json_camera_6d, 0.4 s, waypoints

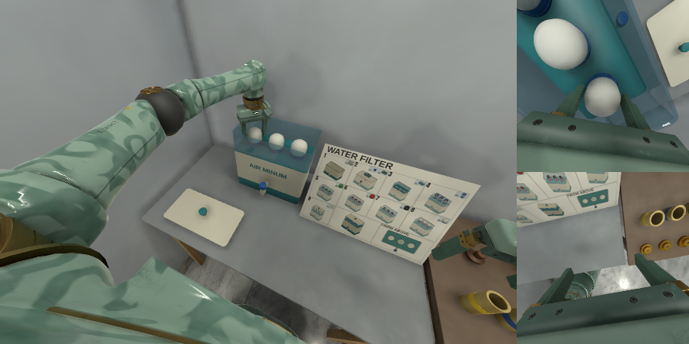R 421 183 332, 0 67 74, 91 30 -27, 110. L -15 -143 667, 1 67 74, -95 24 -20, 66. Base. Head 24 48. Camera 640, 0 -67 -74
{"right": {"position": [0.421, 0.183, 0.332], "rotation": [0.406, -0.678, 0.613, 0.914, 0.301, -0.272], "gripper": 0.110}, "left": {"position": [-0.015, -0.143, 0.667], "rotation": [0.315, 0.703, -0.637, -0.949, 0.240, -0.205], "gripper": 0.066}, "base": [0.000, 0.000, 0.000], "head": [0.417, 0.837]}

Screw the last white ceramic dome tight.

{"right": {"position": [0.421, 0.184, 0.332], "rotation": [0.405, -0.678, 0.613, 0.914, 0.301, -0.272], "gripper": 0.110}, "left": {"position": [-0.015, -0.143, 0.667], "rotation": [0.926, 0.273, -0.263, -0.378, 0.687, -0.621], "gripper": 0.066}, "base": [0.000, 0.000, 0.000], "head": [0.417, 0.837]}
